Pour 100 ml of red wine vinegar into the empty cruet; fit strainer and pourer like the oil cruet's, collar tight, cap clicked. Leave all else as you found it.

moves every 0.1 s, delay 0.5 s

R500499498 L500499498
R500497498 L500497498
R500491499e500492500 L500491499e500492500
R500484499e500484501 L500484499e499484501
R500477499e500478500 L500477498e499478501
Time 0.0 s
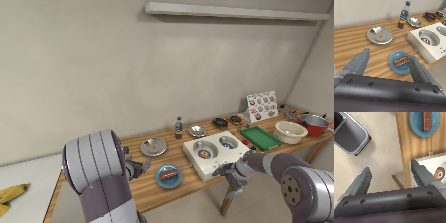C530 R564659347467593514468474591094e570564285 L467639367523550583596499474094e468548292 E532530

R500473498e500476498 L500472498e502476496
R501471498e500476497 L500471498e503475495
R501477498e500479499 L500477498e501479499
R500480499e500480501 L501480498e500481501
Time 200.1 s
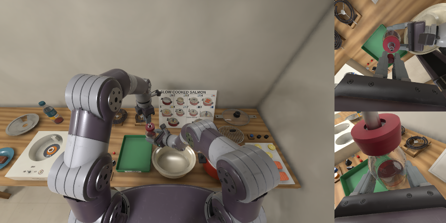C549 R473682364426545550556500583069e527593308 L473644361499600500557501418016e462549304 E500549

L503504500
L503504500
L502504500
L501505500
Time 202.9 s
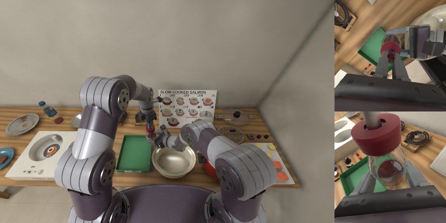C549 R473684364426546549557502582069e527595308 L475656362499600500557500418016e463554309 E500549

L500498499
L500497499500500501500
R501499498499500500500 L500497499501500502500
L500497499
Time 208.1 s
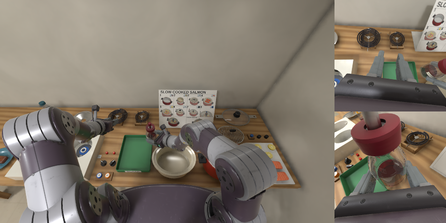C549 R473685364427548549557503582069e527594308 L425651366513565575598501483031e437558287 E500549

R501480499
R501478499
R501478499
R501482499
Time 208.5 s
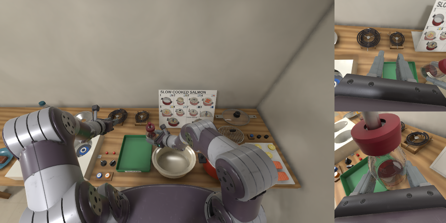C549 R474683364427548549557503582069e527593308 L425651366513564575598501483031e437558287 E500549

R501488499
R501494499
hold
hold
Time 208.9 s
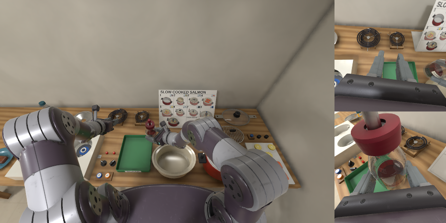C549 R474675364427548549557503582069e528586306 L425651367513564575598501483031e437558287 E500549

hold
B500501500
B500503500
B500507500
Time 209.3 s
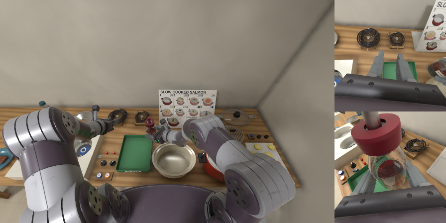C549 R474672364427548549557503582069e529584305 L425651367513564575598501483031e437558287 E500549

B500512500
B500516500
B500520500
B499524500
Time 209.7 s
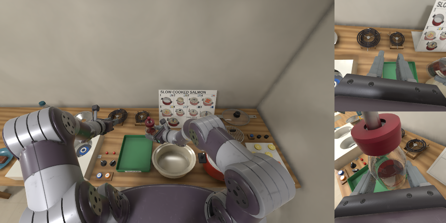C549 R473672364427548549557503582069e528584305 L425651367513564575598501483031e437558287 E500549

B499527500
B500531500
B500534500
B499538500
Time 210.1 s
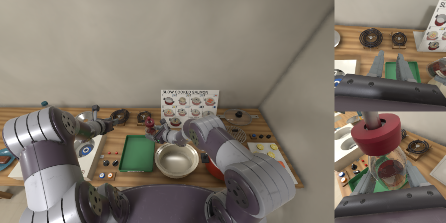C549 R473672364427548549557503582069e528584305 L425651367513565575598501483031e437558287 E500549

L500499499 B499541500
B500544500
R499498498 B500548500
B499552500
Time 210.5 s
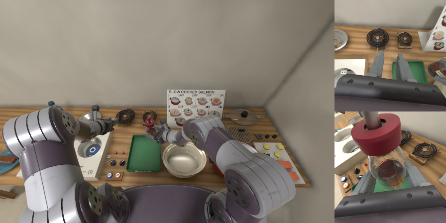C549 R473672364427548549557503582069e528584305 L425651367513564575598501483031e437558287 E500549

B499555500
B499557500
B499560501
B499561501
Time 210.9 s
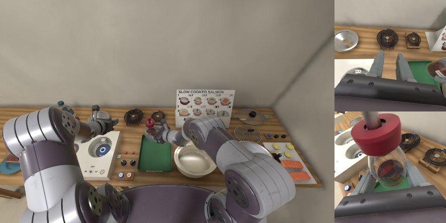C549 R473672364427548549557503582069e528584305 L425651366513564575598501483031e437558287 E500549

B499563500
B499565500
B499568500
B499570500
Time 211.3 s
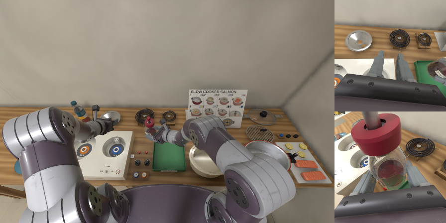C549 R473672364427548549557503582069e529584305 L425651366513565575598501483031e437558287 E500549

B499572500
B499572500
B499574500
B499573500
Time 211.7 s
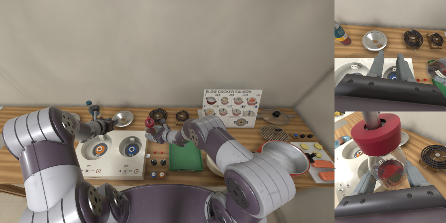C549 R473672364427548549557503582069e528584305 L425651366513565575598501483031e437558287 E500549

B499575500
B499574500
B499576500
B499576500
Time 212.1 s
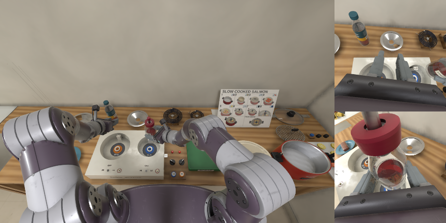C549 R474672364427548549557503582069e529584305 L425651366513564575598501483031e438558287 E500549

B499575501
B499574501
B499573500
B499573500
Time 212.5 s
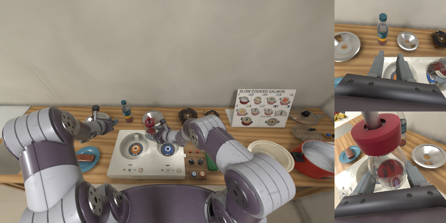C549 R473672364427548549557503582069e528584305 L425651366513564575598501483031e437558287 E500549

B499571500
B499571500
B499568500
B499567500
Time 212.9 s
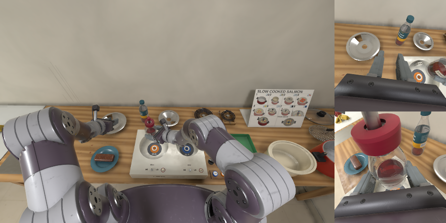C549 R474672364427548549557503582069e529584305 L425651366513564575598501483031e438558287 E500549

B500565500
B500563500
B499561500
B499558500
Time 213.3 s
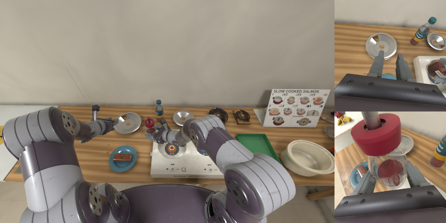C549 R474672364427548549557503582069e529584305 L425651366513564575598501483031e438558287 E500549

B499556500
B499552500
B499550500
B500546500
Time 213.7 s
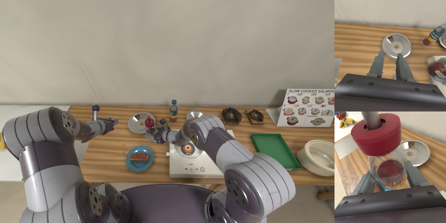C549 R474672364427548549557503582069e529584305 L425651366513565575598501483031e438558287 E500549

B500543500
B499540500
B499537500
B499533501
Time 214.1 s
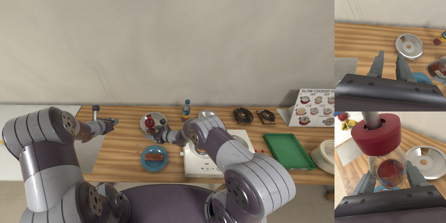C549 R474672364427548549557503582069e529584305 L425651366513564575598501483031e438558287 E500549

B500529501
B500525500
B500521500
B500517500
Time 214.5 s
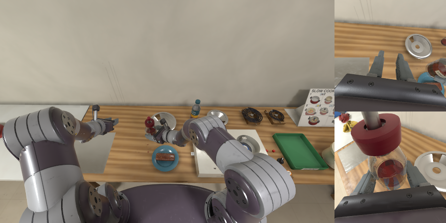C549 R474672364427548549557503582069e529584304 L425651366513565575598501483031e438558287 E500549

B500513500
B500510500
B500506500
hold
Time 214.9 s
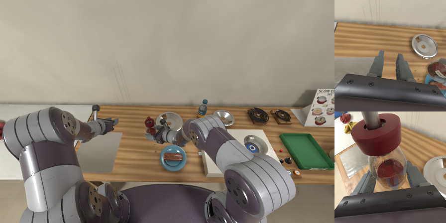C549 R474672364427548549557503582069e530584305 L426651367513564575598501483031e438558287 E500549

hold
hold
R498503503
R493510509501499500500
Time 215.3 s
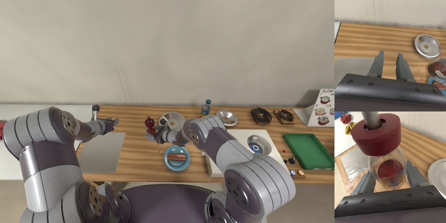C549 R474672364427548549557503582069e529584305 L425651366513564575598501483031e438558287 E500549

R488518517501498500500
R484525524501498501500
R482529528501497501500
R481531530502497501500
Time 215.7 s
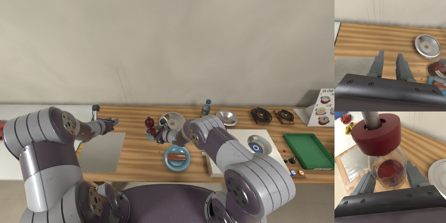C549 R473673365427548549557503582069e528585305 L425651367513564575598501483031e437558287 E500549

R481531530502498501500
R482531529502498501500
R484531526502498500500
R487530521502498500500
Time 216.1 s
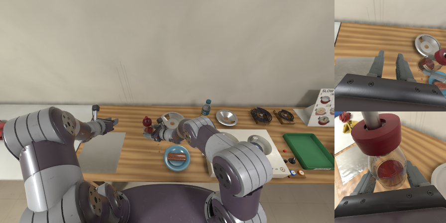C549 R466683374425547546553502584069e525598314 L425651366513564575599501483031e438558287 E500549

R492528514
R497525507
R500518501
R501511499
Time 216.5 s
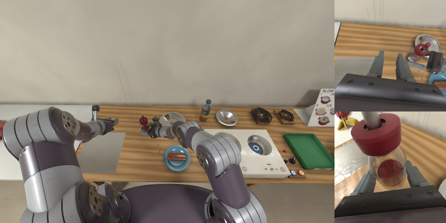C549 R458698387423546544550501587069e520617321 L425651366513564575599501483031e438558286 E500549

R501504499
hold
hold
hold
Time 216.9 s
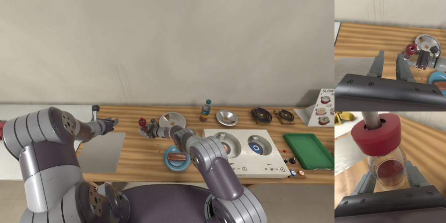C549 R455709391422545544549500587069e519631323 L425651366513565575598501483031e438558286 E500549

hold
R501499499
R501501499
R501503499
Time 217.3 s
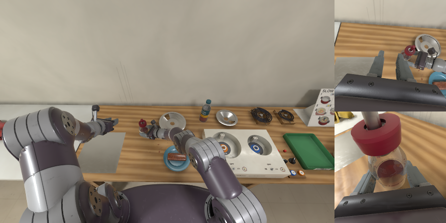C549 R455710391422545544549500587069e519633323 L425651366513564575598501483031e438558286 E500549

R501504499
R501503499
R501503499
R501504498
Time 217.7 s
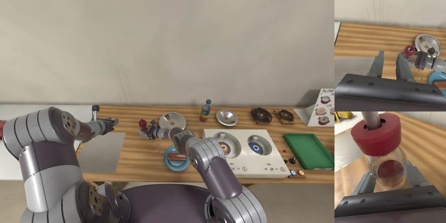C549 R455711391422545544549500587069e519633323 L425651366513564575598501483031e438558286 E500549

R501498498
hold
hold
hold
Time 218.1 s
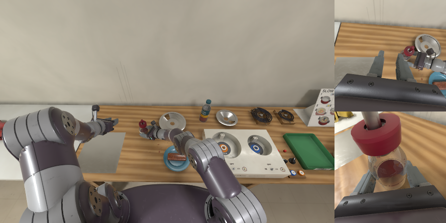C549 R455713391422545544549500587069e519636323 L425651366513564575598501483031e438558287 E500549

hold
hold
R501499499500500500525
hold
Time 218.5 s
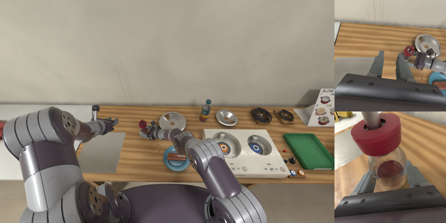C549 R455713391422545544549500587069e519635323 L425651366513565575598501483031e438558286 E500549

hold
hold
hold
hold
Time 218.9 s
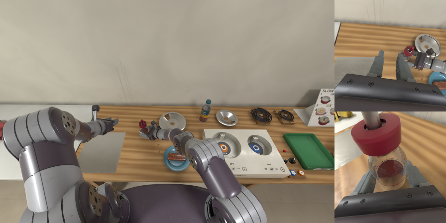C549 R455712391422545544549500587087e519635323 L425651366513564575598501483031e438558287 E500549

R502498498
R505496496
R510493493
R517488489499500499500
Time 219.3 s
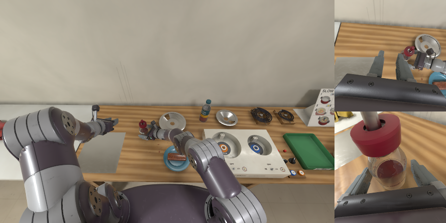C549 R455713391422545544549500587094e519635323 L425651366513564575598501483031e438558287 E500549

R525484486498500497500
R531480483496500493500
R536476481494500490500
R540474483494502491500
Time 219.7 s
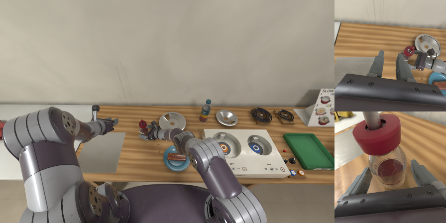C549 R457712390422545544549500587094e520633323 L425651366513564575598501483031e438558287 E500549

R544473487495505493500
R546474492497507495500
R546475495498508498500
R546475496499510499500
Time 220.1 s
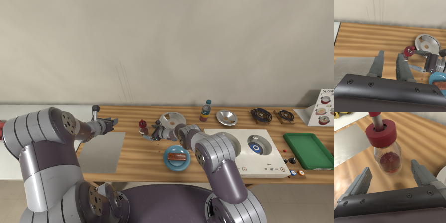C549 R469704384427554542550500587094e525616322 L425651366513564575598501483031e437558287 E500549

R547474496499510499500
R547474496499511499500
R548474497499511499500
R547475497499511499500
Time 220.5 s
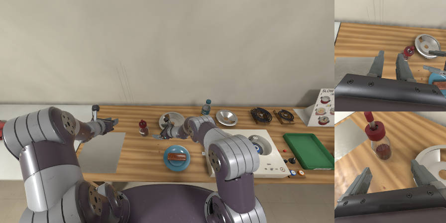C549 R488693380435561546558500581094e534598319 L425651366513564575598501483031e437558287 E500549

R547474497499512499500
R548474497499513499500
R547475497499513499500
R545476497499512499500
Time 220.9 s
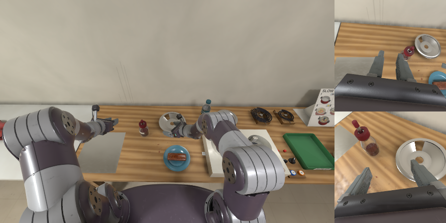C549 R507682379444562555570500571094e543586313 L425651366513564575598501483031e437558287 E500549

R541478497499511499500
R530484498499508499500
R520489498500506499500
R510494499500503500500
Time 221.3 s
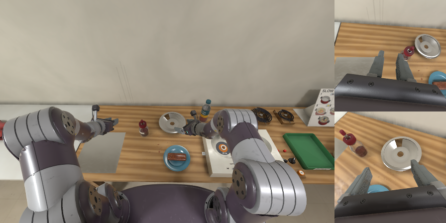C549 R527672378455563563582500557094e550576306 L425651367513564575598501483031e437558287 E500549

hold
hold
hold
hold
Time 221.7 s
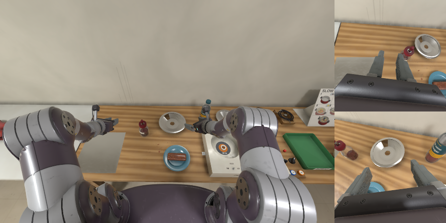C549 R540665377464564568588500547094e554570301 L425651367513564575598501483031e437558287 E500549

hold
hold
hold
hold
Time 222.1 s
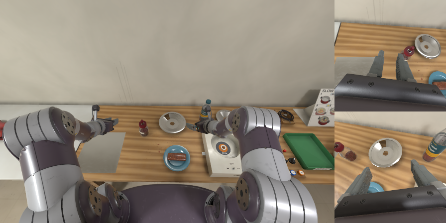C549 R541665377464564568589500546094e555570301 L425651367513565575598501483031e437558287 E500549

hold
hold
hold
hold
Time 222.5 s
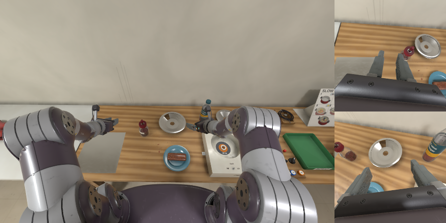C549 R541665377464564568589500546094e555569301 L425651367513564575598501483031e437558287 E500549

hold
hold
hold
hold
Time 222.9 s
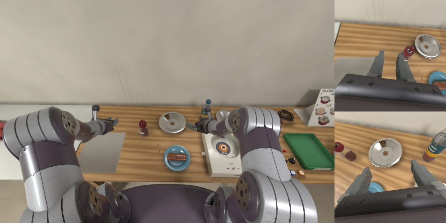C549 R541665377464564568589500546094e555569301 L425651367513564575598501483031e437558287 E500549

hold
hold
hold
hold
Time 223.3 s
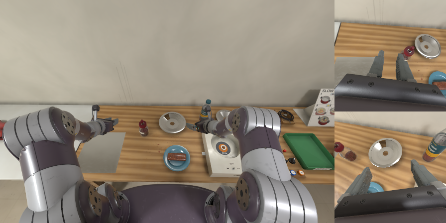C549 R541665377464564568589500546094e555569301 L425651367513564575598501483031e437558287 E500549

done
